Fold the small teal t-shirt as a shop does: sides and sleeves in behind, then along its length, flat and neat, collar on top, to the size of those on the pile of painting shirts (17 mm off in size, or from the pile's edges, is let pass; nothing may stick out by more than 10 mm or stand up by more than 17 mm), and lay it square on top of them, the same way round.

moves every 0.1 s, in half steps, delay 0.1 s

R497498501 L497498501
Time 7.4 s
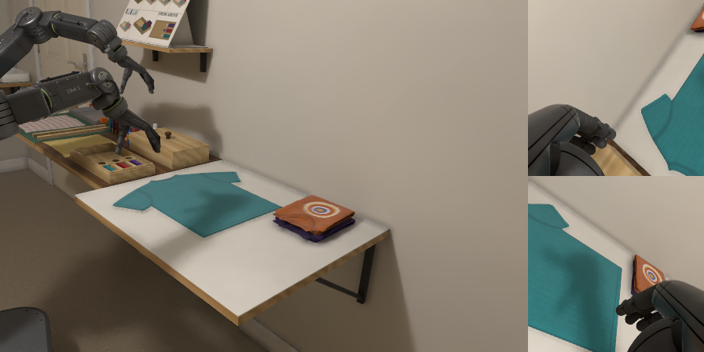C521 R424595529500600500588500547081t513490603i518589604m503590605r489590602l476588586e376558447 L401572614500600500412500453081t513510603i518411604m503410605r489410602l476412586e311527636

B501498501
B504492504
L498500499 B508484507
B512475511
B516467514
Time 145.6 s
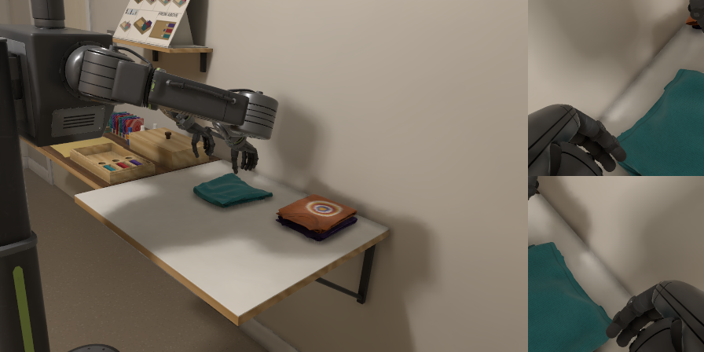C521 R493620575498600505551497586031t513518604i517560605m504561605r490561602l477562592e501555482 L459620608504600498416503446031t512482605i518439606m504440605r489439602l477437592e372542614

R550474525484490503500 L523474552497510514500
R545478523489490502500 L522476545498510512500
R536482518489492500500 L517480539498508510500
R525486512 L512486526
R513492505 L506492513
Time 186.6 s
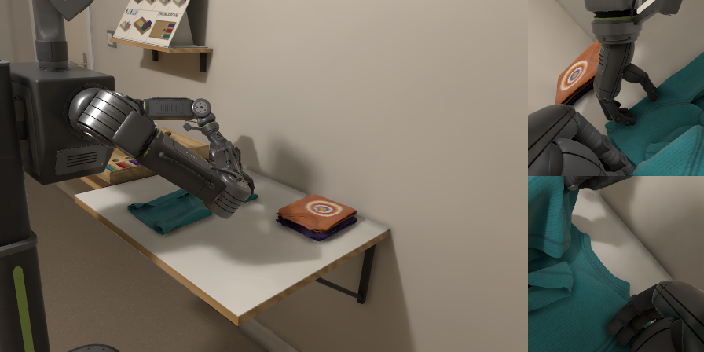C521 R491648582500600500552500585039t513513605i518565605m503564606r490563602l477565592e487605487 L472631608500600500418500557000t512465605i518457606m503458606r489462603l477461592e382586606

R512442479500492500500t500505499i500498500m500498499r500496500l500495500 L504496489500502500500
R517442472500490500500t501512498i500495499m500496498r500495500 L513494482500506500500
R523444466500486500500t500503500i500499500m500498500r500499500l500499500 L521494472500510500500
R527446461500486500500t500498500m500501500r500503500l500504500 L530494464500512500500
R531452456500484500500m500501501 L534494460500512500500
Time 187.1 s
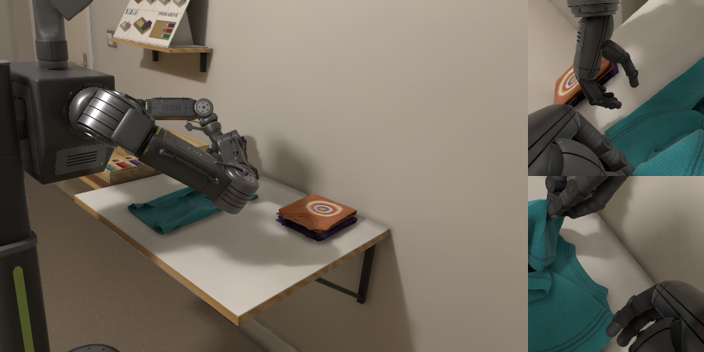C521 R494638578500600500547500588030t513519604i518562605m503562605r490560602l477562592e492600482 L474630606500600500420500560000t512465605i518457606m503458606r489462603l477461592e384585605

R534456455500484500500t500498500m500501500 L538496457501514498500
R535462453499482502500 L536498456501514498500
R534468455499484502500 L535502458501512498500
R533472459500484500500 L531504463500512500500
R529478464500488500500 L527504468500510500500
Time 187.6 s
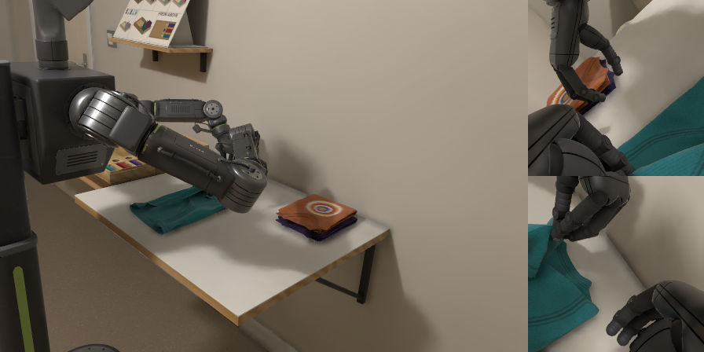C521 R501630569500600501537500593034t513516604i518563605m503563605r490563602l476565592e496594473 L482630598500600500425500566000t512465605i518457606m503458606r489462603l477461592e393585600

R518484475500492500500 L517502478
hold
hold
hold
R498498499
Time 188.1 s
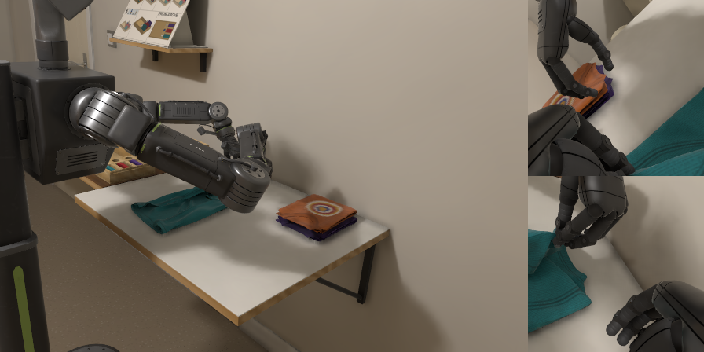C521 R504628565500600501533500595034t513516604i518563605m503563605r490563602l476565592e498592468 L485631595500600500428500569000t512465605i518457606m503458606r489462603l477461592e397584597

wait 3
L496498499
hold
hold
R494496498500496500500 L497506497
R489492496500494500500 L500514496
R486488492500492500500 L500524496
R482484491498490499500 L499530497
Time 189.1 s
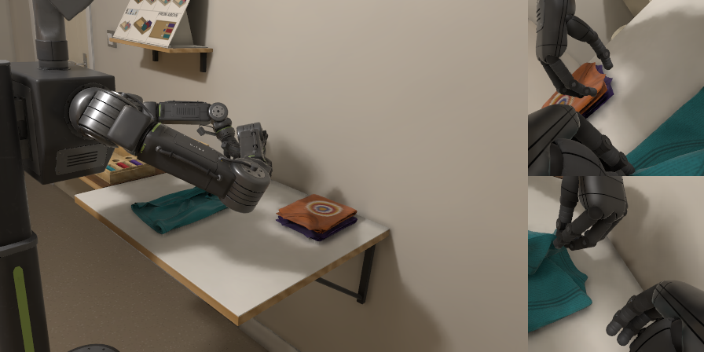C521 R504628565499600500531500595034t513516604i518563605m503563605r490563602l476565592e498591468 L485632594500600500428500569000t512465605i518457606m503458606r489462603l477461592e397585596

R480482490498488499500 L495532502
R476480489500486500500 L489534507
R476480489500486500500 L482534514
R475480488500486500500 L476536519
R475478488500486500500 L473534522
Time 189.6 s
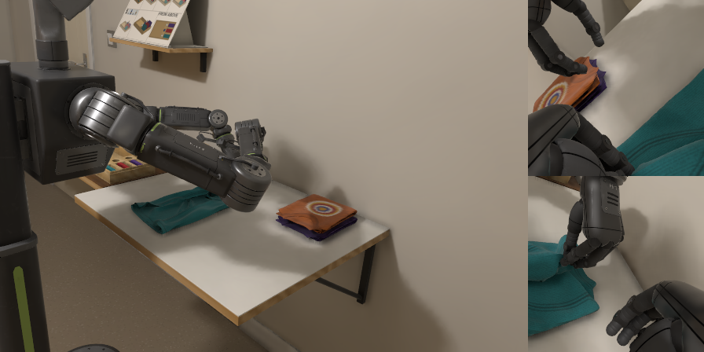C521 R500625563500600500524500597034t513516604i518563605m503563605r490563602l476565592e498590466 L484638595500600500428500569000t512465605i518457606m503458606r489462603l477461592e398588595

R475478488500486500500 L472532524
R476480489500486500500 L473530522
R478482490500486500500 L475528521
R482484491500488500500 L478524518
R484486492500490500500 L482520514
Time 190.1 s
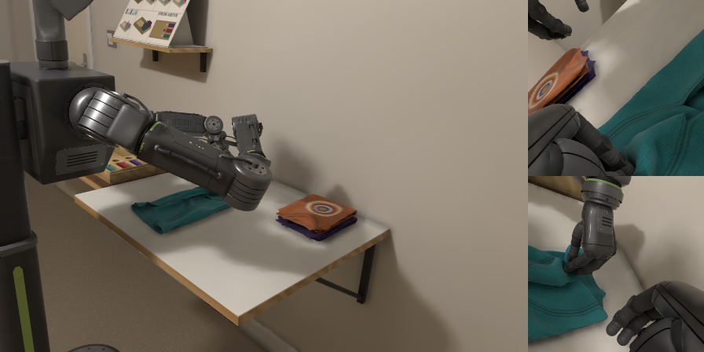C521 R496621561500600500515500599034t513516604i518563605m503563605r490563602l476565592e499589464 L479645599500600500428500569000t512465605i518457606m503458606r489462603l477461592e394591596

R488490493 L486514508
hold
hold
hold
hold
